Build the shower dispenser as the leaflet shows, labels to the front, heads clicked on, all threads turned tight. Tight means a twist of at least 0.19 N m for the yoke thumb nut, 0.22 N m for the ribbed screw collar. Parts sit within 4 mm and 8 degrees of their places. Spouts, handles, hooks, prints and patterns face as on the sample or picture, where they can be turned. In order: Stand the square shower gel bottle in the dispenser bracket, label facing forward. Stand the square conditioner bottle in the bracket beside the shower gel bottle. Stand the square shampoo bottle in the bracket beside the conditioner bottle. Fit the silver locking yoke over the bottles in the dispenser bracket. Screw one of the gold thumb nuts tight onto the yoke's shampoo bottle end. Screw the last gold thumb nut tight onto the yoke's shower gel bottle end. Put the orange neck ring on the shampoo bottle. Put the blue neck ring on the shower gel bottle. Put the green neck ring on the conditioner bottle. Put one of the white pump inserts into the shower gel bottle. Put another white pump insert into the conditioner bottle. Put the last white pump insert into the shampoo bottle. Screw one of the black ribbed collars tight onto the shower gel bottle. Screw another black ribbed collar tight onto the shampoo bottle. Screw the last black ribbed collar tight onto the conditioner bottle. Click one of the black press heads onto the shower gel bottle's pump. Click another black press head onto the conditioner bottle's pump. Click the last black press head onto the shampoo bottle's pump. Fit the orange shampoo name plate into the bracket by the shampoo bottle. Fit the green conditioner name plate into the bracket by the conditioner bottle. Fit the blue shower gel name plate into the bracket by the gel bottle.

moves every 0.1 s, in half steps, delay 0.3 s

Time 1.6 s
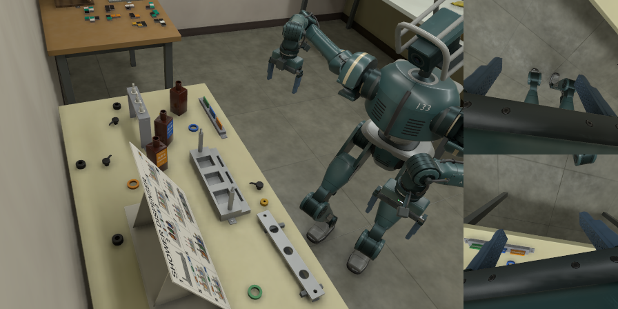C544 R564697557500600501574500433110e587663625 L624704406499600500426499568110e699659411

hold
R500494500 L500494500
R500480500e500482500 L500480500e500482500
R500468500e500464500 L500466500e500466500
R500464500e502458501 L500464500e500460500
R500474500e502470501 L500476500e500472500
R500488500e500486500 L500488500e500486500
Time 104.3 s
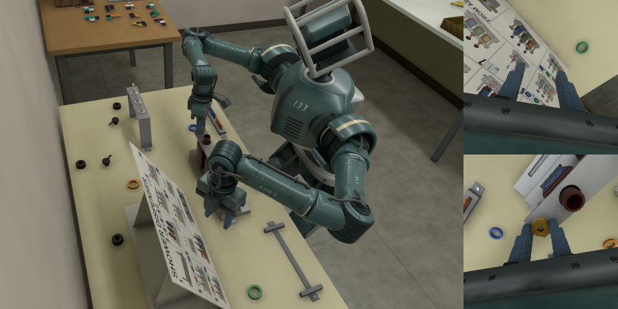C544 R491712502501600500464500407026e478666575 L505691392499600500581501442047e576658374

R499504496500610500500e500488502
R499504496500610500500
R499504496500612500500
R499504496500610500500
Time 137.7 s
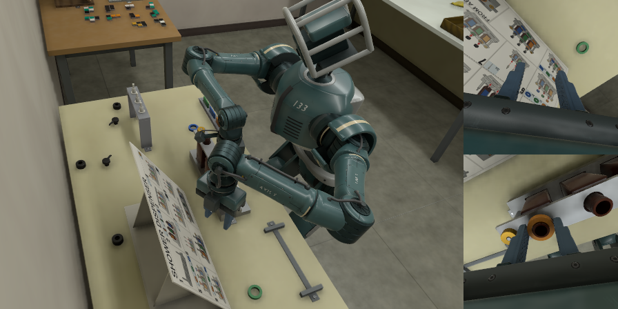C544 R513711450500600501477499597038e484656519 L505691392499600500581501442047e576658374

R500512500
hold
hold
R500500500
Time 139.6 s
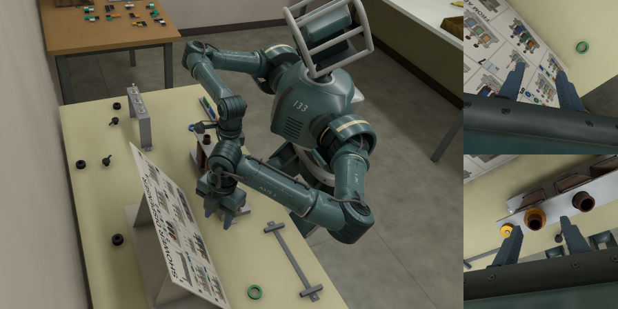C544 R510699458500600501476499597057e483651525 L505691392499600500581501442047e576658374

R465502606500494500500
R465508604502494500500
R463512606502494500500
R465514606502494500500
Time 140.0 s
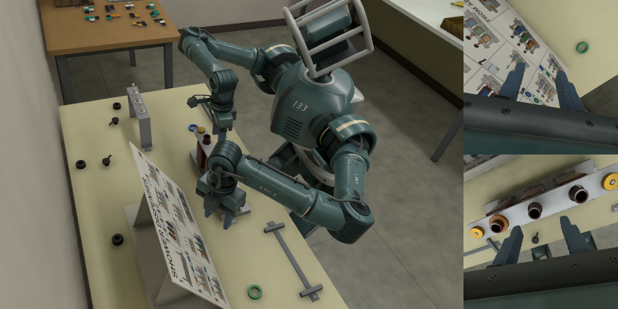C544 R503697481500600500472500596057e478651548 L505691392499600500581501442047e576658374

R465512606502494500500
R465512604500494500500
R465514604500496500500
R465518604502496500500
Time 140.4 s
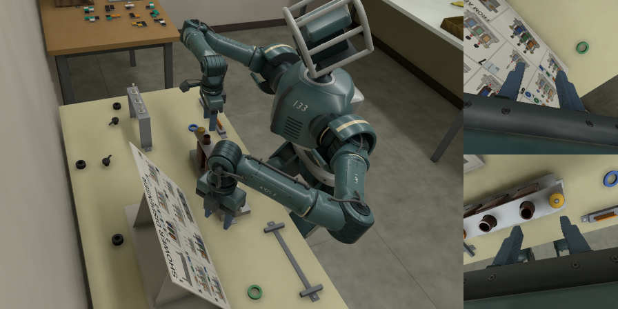C544 R495700504500600500468500595057e479657573 L505691392499600500581501442047e576658374

R466528602502494500500
R467542597500494500500
R471558588500494500500
R474576575502494500500
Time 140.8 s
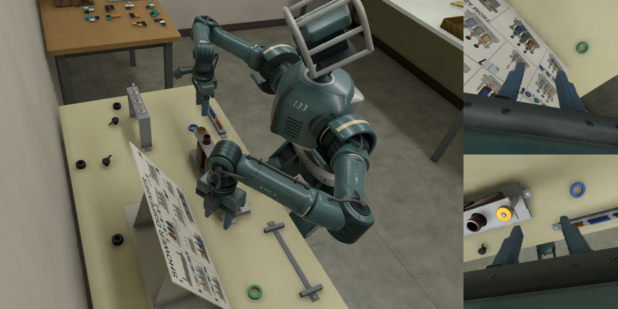C544 R488705525500600500464500593057e489664596 L505691392499600500581501442047e576658374

R480586557
R487586536500498502500
R495576520500498502500
R498558509
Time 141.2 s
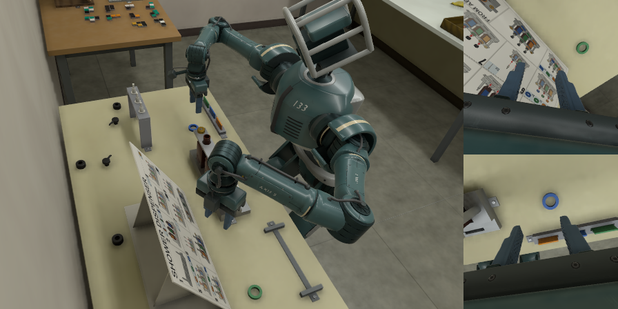C544 R483719539501600500461500592057e502672611 L505691392499600500581501442047e576658374

R499538502
R498518500
R500504500
hold
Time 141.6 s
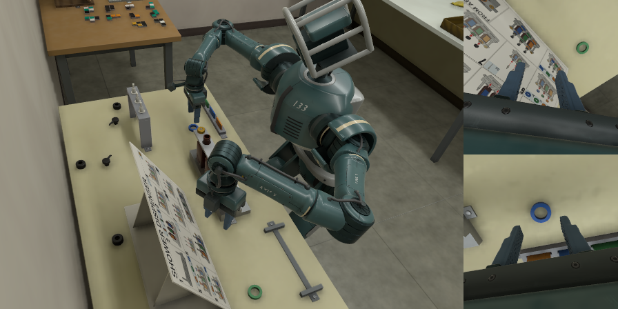C544 R482732542501600500460500592057e504675613 L505691392499600500581501442047e576658374

hold
R500514500
R500532500e496496499
R500546500e497502497
R500548498
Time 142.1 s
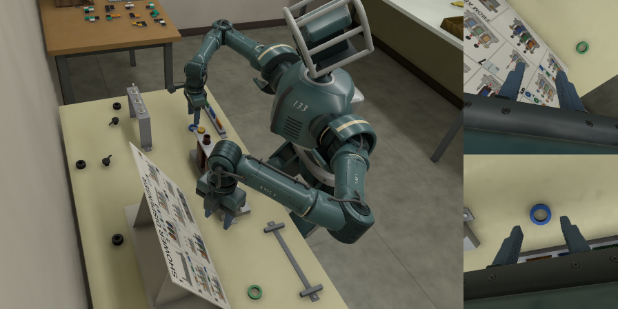C544 R482734542500600500460500592057e504675614 L505691392499600500581501442047e576658374

R502542500
R500526500
R500514500
hold
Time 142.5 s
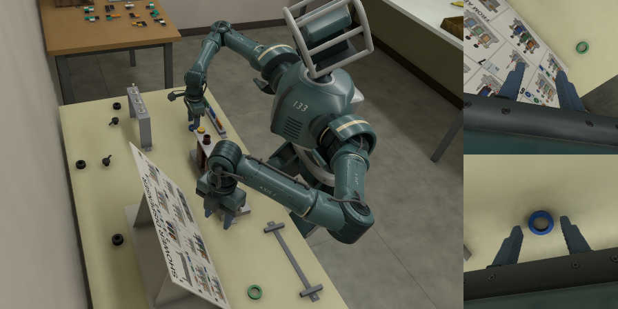C544 R483743542501600500460500592057e504676613 L505691392499600500581501442047e576658374

hold
hold
R500498500500498500476
hold
hold
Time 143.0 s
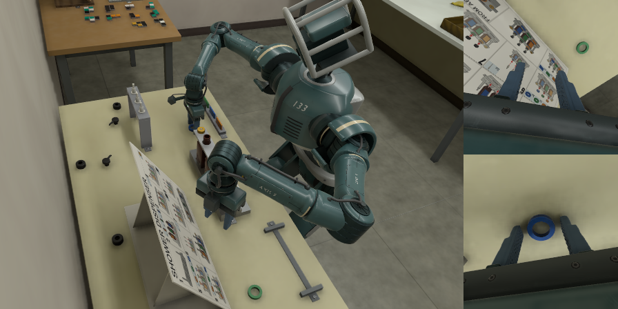C544 R483745542501600500460500592057e503677613 L505691392499600500581501442047e576658374

hold
hold
hold
hold
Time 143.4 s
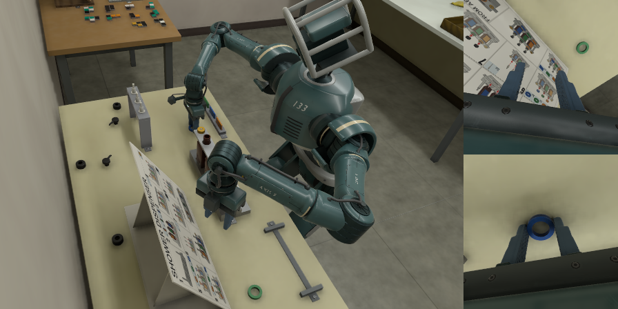C544 R483745542501600500459500591039e503677613 L505691392499600500581501442047e576658374

hold
R500482500
R500460498
R502438493
R505422486500498500500
R508412473
R510412460500496500500
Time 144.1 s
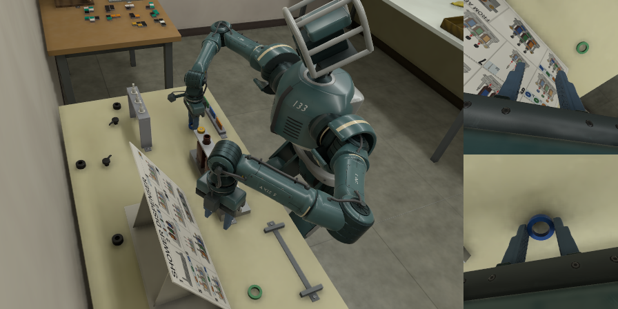C544 R483737541500600500459500591039e504675613 L505691392499600500581501442047e576658374

R515420445
R517430431500496498500e443470438
R521444420500496498500e440468429
R523454413500496500500e441468416
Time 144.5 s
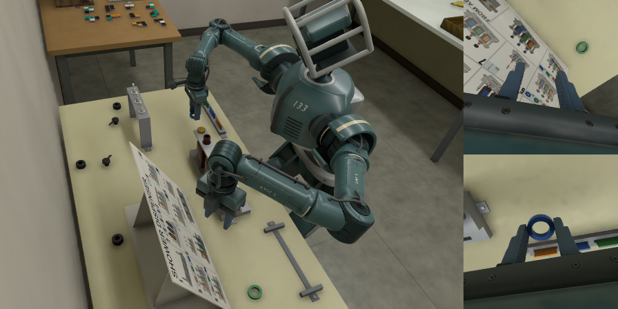C544 R484721535500600500457500591039e497671607 L505691392499600500581501442047e576658374

R525464411500496500500e446474411
R524470407500496500500e452472403
R525478405500496500500e459474399
R526480407
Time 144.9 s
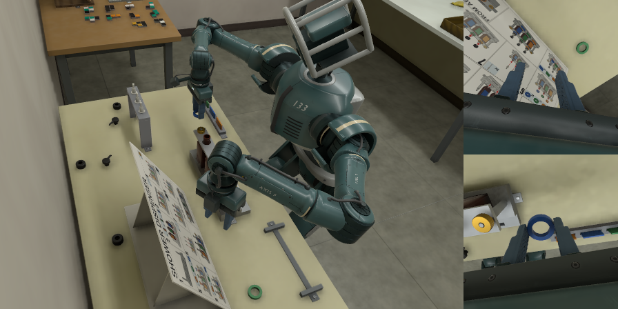C544 R489708515500600500455500589039e484664589 L505691392499600500581501442047e576658374

R522484418498498500500
R517492431498498500500
R512504451
R508514473
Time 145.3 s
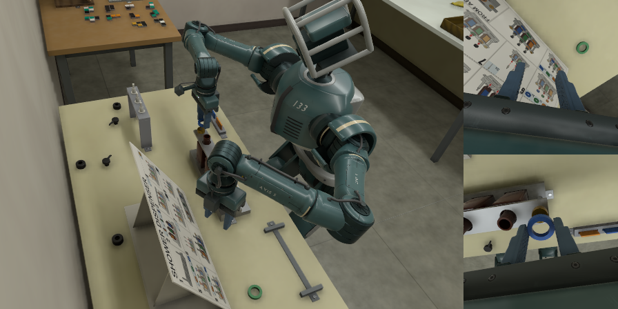C544 R494704498500600501453499588039e477659568 L505691392499600500581501442047e576658374

R503512489
hold
hold
hold
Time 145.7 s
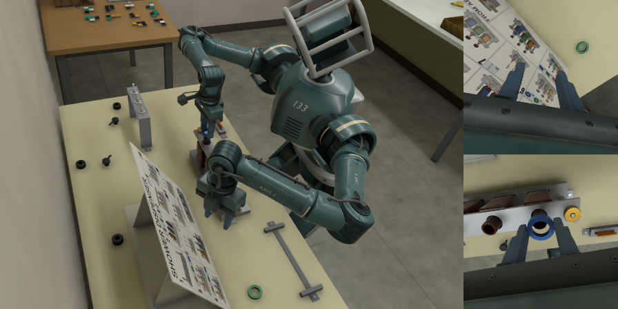C544 R497705489500600500452500588039e476659560 L505691392499600500581501442047e576658374

hold
R498504500
R498508500
R499512502
R500512502
R500510500
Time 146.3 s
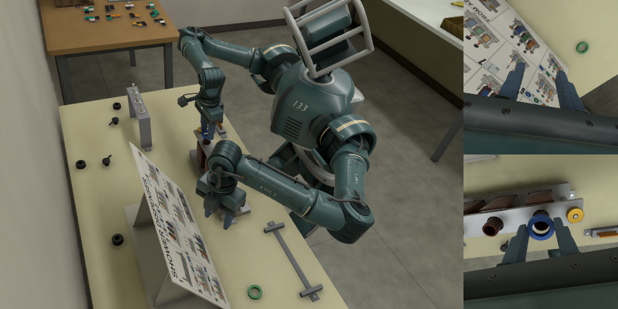C544 R497706488500600500452500588039e476660560 L505691392499600500581501442047e576658374

R500510498
R500512500
R500512500
R500510500
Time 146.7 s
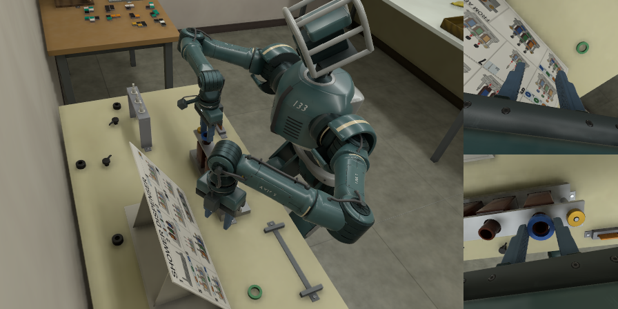C544 R496708489500600500452500588039e476661560 L505691392499600500581501442047e576658374

R500512500
R500512500
R500512500
R500510500
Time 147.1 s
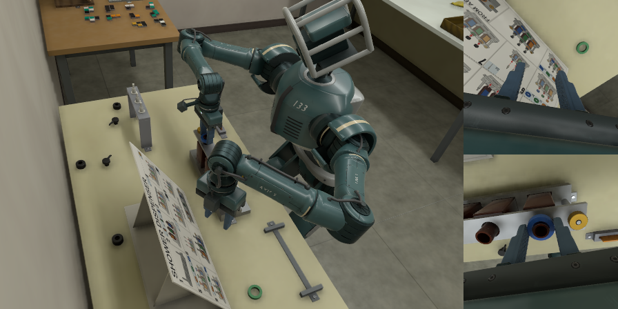C544 R496711489500600500452500588039e476662560 L505691392499600500581501442047e576658374

R500508500
hold
hold
R500500500
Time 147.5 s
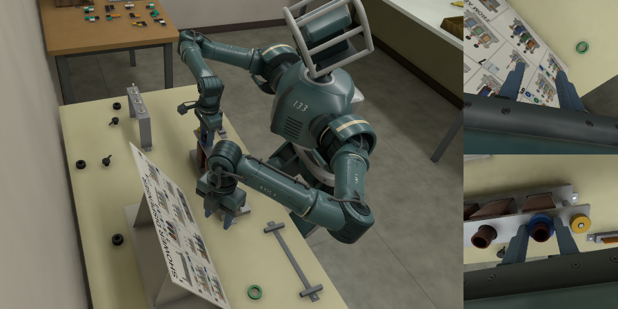C544 R497713489500600500452500588039e476663561 L505691392499600500581501442047e576658374

hold
hold
hold
R500500500500500500510 L500500500500500500510
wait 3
R500494500 L502504500
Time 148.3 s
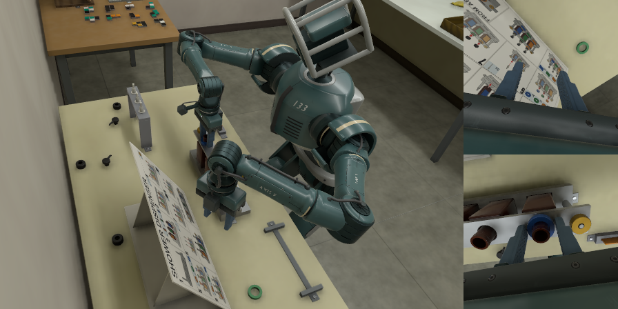C544 R497713489500600500452500588049e476664561 L505691392499600500581501442057e576658374

R500478500 L509512494
R495456503 L516522490
R485438512500498502500 L523532486
R468434527499498502500 L530540480
R447446545497496503500 L535548476500502500500
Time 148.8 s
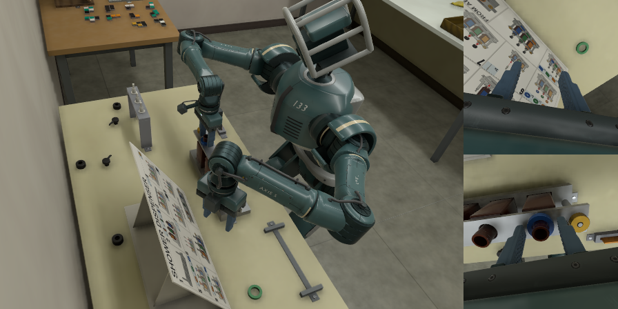C544 R496710489500600500452500588049e476661561 L507693391499600500582501442057e578659373

R430464557497494503500 L539554474
R423480561497494505500 L541556473
R421488562498494507500 L542558473
R421494564496494507500 L541558473500502500500
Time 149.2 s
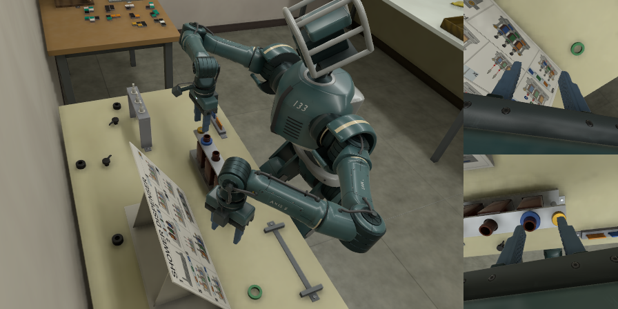C544 R485697497498600498450501586049e478658571 L514704386499600500581501441057e587665370

R422498566495494505500 L541556473
R420500566497494505500 L541556473500502498500
R419500564498494507500 L541556473
R421500562496494507500e523504542 L537552476
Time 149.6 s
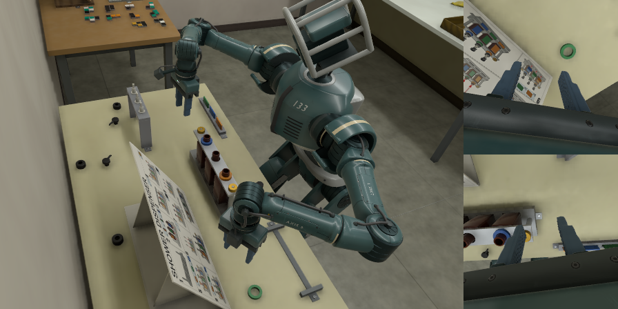C544 R471695509494600495446501584049e483662585 L522715381499600500580501441057e598670369

R419500564496494507500 L534546479
R421498564496494507500 L528536482500502500500
R421500564498494507500 L523530486
R421500564498494507500 L515522488
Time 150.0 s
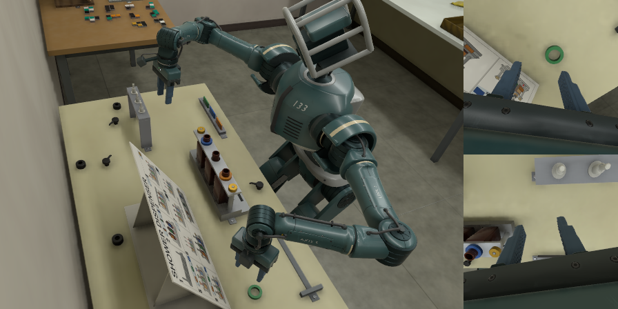C544 R451695525490599491442501581049e487664594 L532727375499600500580500440057e607673370

R427500560498496507500 L511516493
R435500552497496505500 L505508497
R445500543
R459500531
